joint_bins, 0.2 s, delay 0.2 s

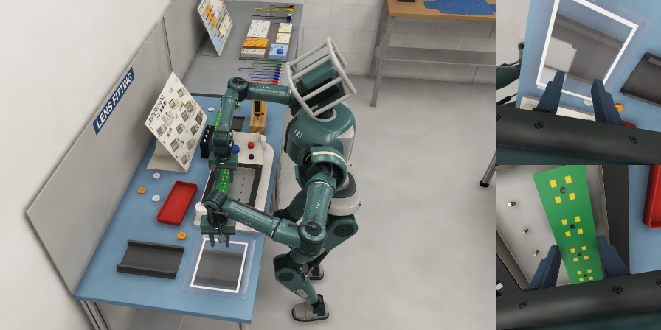R joints 99 6 -97 91 -82 84 2, 409 53 114, 1 0 -100, 99 -14 1, 49. L joints 120 79 -110 104 98 -97 -66, 399 422 173, 1 -1 -100, 100 -1 1, 38. Torso joints 380. Base. Camera 265 1319 1364, 3 -73 -68, -100 -2 -2

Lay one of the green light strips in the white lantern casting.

126 128 126 129 125 126 129 91 128 128 128 128 128 128 128 88 128 128 128 128
